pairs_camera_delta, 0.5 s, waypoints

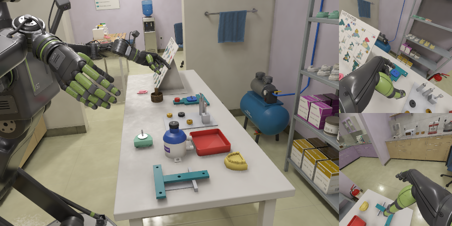R -131 -61 569, 76 47 44, 28 38 -88, 96, tips 15 -12 123, 21 106 124, 4 106 125, -13 107 122, -28 104 102. L -27 -203 1190, 71 70 -10, -50 39 -78, 51, tips 15 -2 125, 15 -92 126, 6 -44 74, -10 -41 66, -21 -38 59. Base. Camera 497, -6 -91 -41

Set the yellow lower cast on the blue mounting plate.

R: position x=+1 y=+0 z=+0 thumb thumb_x=+0 thumb_y=+0 thumb_z=+0 index index_x=+0 index_y=+0 index_z=+0 ring ring_x=+0 ring_y=+0 ring_z=+0 | L: position x=-3 y=-4 z=-6 rotation rx=-0.4 ry=+2.4 rz=-0.5 grip=-1 thumb thumb_x=+0 thumb_y=-1 thumb_z=+0 index index_x=+0 index_y=+0 index_z=+0 middle middle_x=+0 middle_y=+0 middle_z=+0 ring ring_x=+0 ring_y=+0 ring_z=+0 little little_x=+0 little_y=+0 little_z=+0
